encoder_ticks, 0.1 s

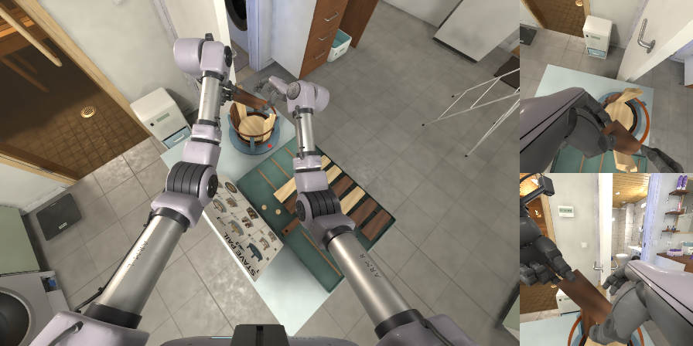R joints 46 -13 64 30 -62 1, 725 1 311, 5 65 -76, 95 20 23, 64, tips 15 7 124, 24 86 126, 5 86 125, -11 40 64, -27 37 58. L joints 60 -12 51 2 -94 97, 726 92 334, 18 -74 -64, -22 -67 71, 10, tips 15 -33 124, 21 -59 125, 5 -58 125, -12 -43 56, -28 -40 50. Torso joints 569. Base. Head 0 69. Camera 216 0 856, 36 0 -93, 0 -100 0
2575,1901,2778,2392,1338,2057,64,15,7,124,24,86,126,5,86,125,-11,40,64,-27,37,58,2736,1912,2628,2075,976,3157,10,15,-33,124,21,-59,125,5,-58,125,-12,-43,56,-28,-40,50,569,0,0,2048,2049,2830

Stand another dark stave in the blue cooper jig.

2535,1923,2902,2382,1191,2036,64,15,7,124,24,86,126,5,86,125,-11,40,66,-27,38,59,2771,1918,2631,2111,962,2969,0,16,-46,120,21,-53,123,5,-52,122,-12,-43,56,-27,-40,51,569,0,0,2048,2049,2830
